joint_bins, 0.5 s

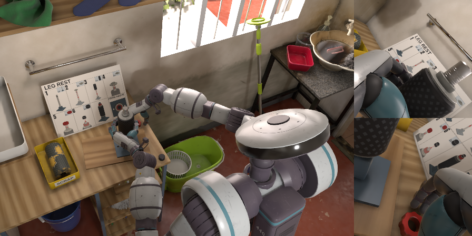R joints 66 14 -59 56 69 -53 -32, 833 36 823, 0 0 -100, 51 86 0, 68, tips 21 14 153, 30 103 154, 6 102 154. L joints 16 19 -20 111 -33 -39 135, 727 150 996, 82 -54 -15, -55 -84 1, 70, tips 28 -10 153, 32 -100 155, 7 -102 154. Torso joints 549. Base. Camera -284 594 2348, 52 -39 -76, -52 -85 8

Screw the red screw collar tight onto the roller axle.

128 127 128 127 128 128 127 114 128 132 128 128 122 128 128 122 128 128 128 128 128 128 128 128 119 128 128 128 128 128 128 128 128 128 128 128 128 128
